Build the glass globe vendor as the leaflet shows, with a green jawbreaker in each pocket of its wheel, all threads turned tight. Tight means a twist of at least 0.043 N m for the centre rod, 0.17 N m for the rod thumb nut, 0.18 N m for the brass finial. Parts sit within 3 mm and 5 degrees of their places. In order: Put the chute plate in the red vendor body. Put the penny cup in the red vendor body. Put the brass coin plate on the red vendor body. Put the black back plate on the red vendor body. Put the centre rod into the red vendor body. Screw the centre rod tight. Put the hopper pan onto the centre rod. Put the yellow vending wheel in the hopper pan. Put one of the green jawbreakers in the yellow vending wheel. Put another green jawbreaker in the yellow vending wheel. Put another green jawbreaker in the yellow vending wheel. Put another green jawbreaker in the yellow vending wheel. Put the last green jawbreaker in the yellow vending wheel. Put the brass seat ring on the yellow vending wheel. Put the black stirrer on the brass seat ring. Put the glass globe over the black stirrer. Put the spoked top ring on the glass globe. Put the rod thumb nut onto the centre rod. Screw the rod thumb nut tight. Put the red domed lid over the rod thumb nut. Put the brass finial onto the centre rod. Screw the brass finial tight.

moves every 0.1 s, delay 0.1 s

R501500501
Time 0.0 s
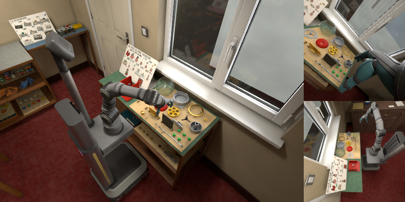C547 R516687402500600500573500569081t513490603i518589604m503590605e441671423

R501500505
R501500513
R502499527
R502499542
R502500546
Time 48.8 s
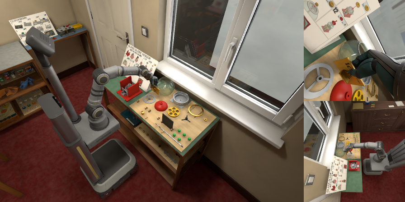C547 R501741519508598482572506569000t512533604i519546605m504545605e418676463

R442478561498499498500
R436478554498499498500
R430478542
R426479529498499499500
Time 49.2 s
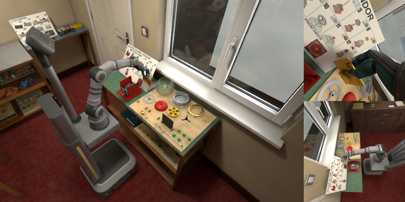C547 R482735537511597480571506570000t512533604i519546605m504545605e412675466

R423481511
R423483495499499499500
R424487477
R428491465
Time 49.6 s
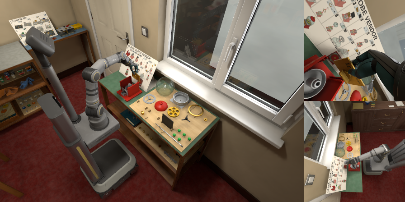C547 R457729539512597479571506570000t512533604i519546605m504545605e404671457

R440498459499500500500
R453505461498500500500
R471510472
R485511484
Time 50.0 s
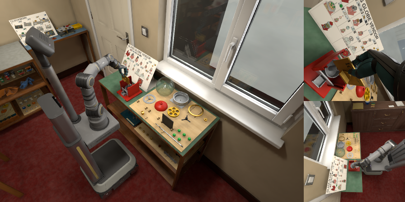C547 R440730527513597479571506570000t512533604i519546605m504545605e401669441

hold
Rt499515494m501490495
R500501499
hold
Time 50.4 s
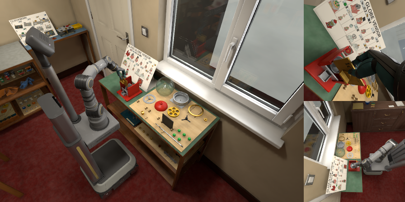C547 R439732526513597478571507570000t512533604i519545605m507545606e400669440

Rm498492495
hold
hold
hold
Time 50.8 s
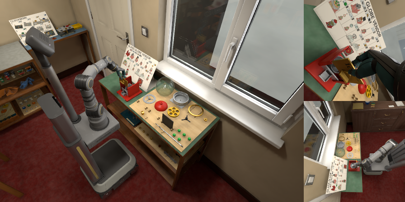C547 R439732525513597478571507570000t512533604i519545605m507545605e400669440

hold
R501499500500500499500t500515494i499494498m497490495
R501500500499501497500
R500501500499502494500
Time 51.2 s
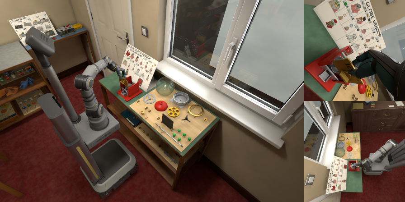C547 R439732526514596477571506570000t512533604i519545605m504545605e400669440

R500501500498502492500
R500501500498502492500
R500501500499502493500
hold
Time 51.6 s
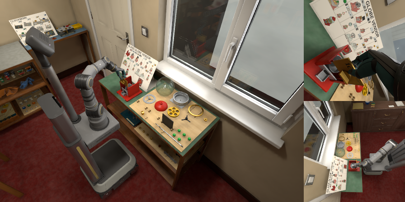C547 R439733526521595476573501568000t512533604i519545605m504545605e400669441

hold
hold
hold
hold
hold
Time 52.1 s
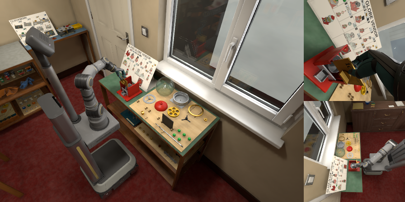C547 R439733526523594475573500568000t512533604i519545605m504545605e400669442

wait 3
R501498500499499499500
R500498501498497499500i499493497m500490494
R500498502497496498500
R499499502496496498500
R500502501497497499500
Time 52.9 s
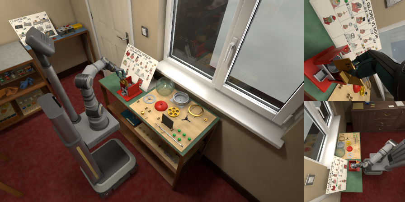C547 R439733526525593474571501570000t512532604i520545605m503544605e400669442

R500505500
R500506501
R500506501
R501506500503500503500
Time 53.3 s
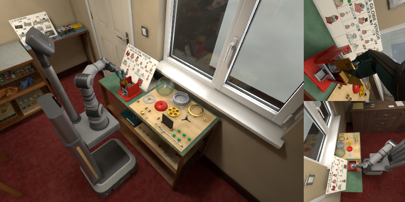C547 R438735526526593473570502571000t512532604i520545605m502544605e400669443

R503506497506500505500m502489494
R503504497506500505500
hold
Rm500491495
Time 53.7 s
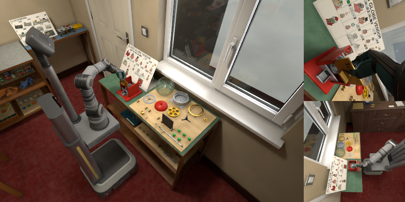C547 R439737526522595478570501571000t512532604i520545605m505544605e400669441

R501500500501500501500
hold
Rm498493496
R501499500
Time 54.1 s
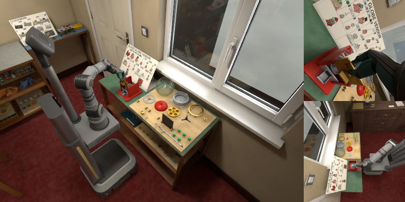C547 R439737526521595479570501571000t513532604i520545605m507544605e400669441

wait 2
R501502500
R501507499
R501517499m498492496
R501526499501500501500
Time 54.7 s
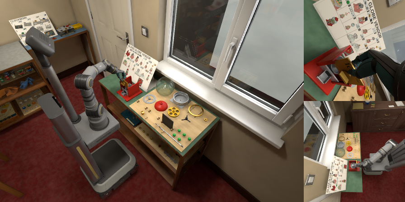C547 R439738526521595479570501571000t513532604i520545605m507544605e400669441

R501531500
R501531500t500516494m498491495
R500524500
R500515500500500500500
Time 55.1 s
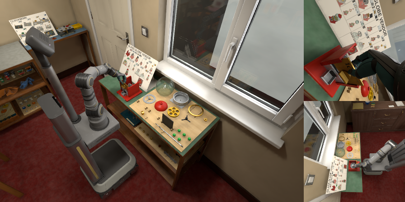C547 R439748526520596479570501571000t512532604i520545605m505544605e400669445

hold
R501503500m501490495
hold
hold
